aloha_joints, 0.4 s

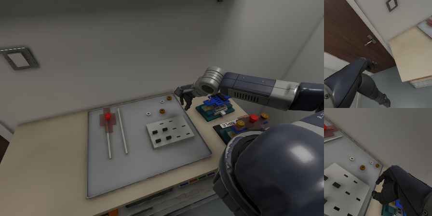R joints 90 96 -98 108 68 -50 42, 455 -416 138, 2 -1 -100, 97 -24 2, 11, tips 15 29 124, 15 65 126, 6 43 73, -10 40 66, -22 40 59. L joints 94 89 -44 98 93 -99 4, 368 451 346, 0 0 -100, -100 0 0, 96, tips 15 12 123, 21 -106 124, 4 -106 125, -13 -107 122, -28 -104 102. Torso joints 601. Base. Head -34 44. Camera 100 -46 607, 59 -41 -70, -57 -83 0
[1.643, 1.552, -0.770, 1.708, 1.622, -1.724, 0.075, 1.00, 0.015, 0.012, 0.123, 0.021, -0.106, 0.124, 0.004, -0.106, 0.125, -0.013, -0.107, 0.122, -0.028, -0.104, 0.102, 1.573, 1.668, -1.712, 1.885, 1.186, -0.865, 0.730, 0.11, 0.015, 0.029, 0.124, 0.015, 0.065, 0.126, 0.006, 0.043, 0.073, -0.010, 0.040, 0.066, -0.022, 0.040, 0.059, 0.601, 0.000, 0.000, 0.000, -0.601, 0.768]

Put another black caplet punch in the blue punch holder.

[1.647, 1.540, -0.775, 1.718, 1.616, -1.719, 0.073, 1.00, 0.015, 0.012, 0.123, 0.021, -0.106, 0.124, 0.004, -0.106, 0.125, -0.013, -0.107, 0.122, -0.028, -0.104, 0.102, 1.385, 1.555, -1.799, 2.031, 0.850, -1.026, 1.142, 0.11, 0.015, 0.029, 0.124, 0.015, 0.064, 0.126, 0.006, 0.043, 0.074, -0.010, 0.040, 0.066, -0.021, 0.039, 0.060, 0.606, 0.000, 0.000, 0.000, -0.600, 0.768]
